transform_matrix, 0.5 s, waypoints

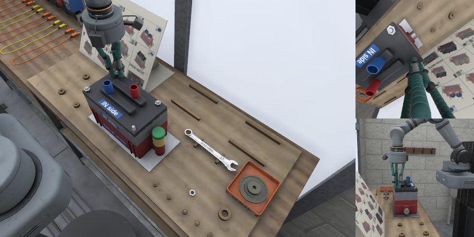R 461 140 1040, 1 0 -100, -7 100 0, 16. Base. Camera 155 -365 1560, 46 37 -81, 65 -76 2
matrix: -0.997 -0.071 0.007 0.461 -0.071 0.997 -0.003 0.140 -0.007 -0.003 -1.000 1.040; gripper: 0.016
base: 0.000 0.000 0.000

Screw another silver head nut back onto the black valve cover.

matrix: -0.603 -0.798 0.007 0.461 -0.798 0.603 0.003 0.140 -0.007 -0.004 -1.000 1.043; gripper: 0.027
